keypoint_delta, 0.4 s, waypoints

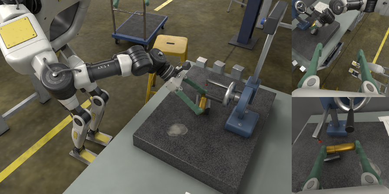R 216 689 721, 76 59 -27, -33 -1 -94, 100. L -65 437 1068, 1 73 -68, -99 11 11, 124. Camera 1694, 0 68 73, 100 0 0

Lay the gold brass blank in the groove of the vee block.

R512502534491503514519503526 L500500500
